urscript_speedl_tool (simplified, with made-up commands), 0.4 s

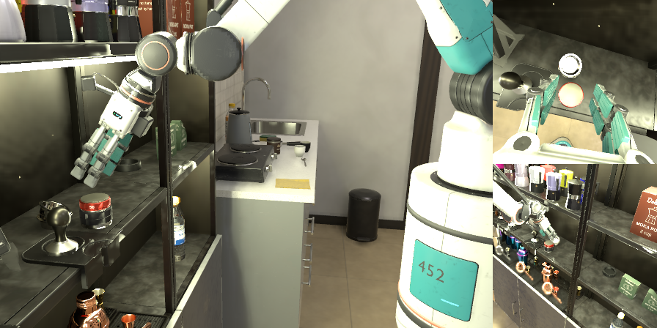R -285 234 819, -53 85 7, 12 0 99, 64. Camera 350, 0 27 96, 100 -1 0

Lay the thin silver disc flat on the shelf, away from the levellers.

speedl(in_tool([0.004, -0.001, 0.034, 0.00, 0.00, 0.00]), a=5)
rq_move(138)
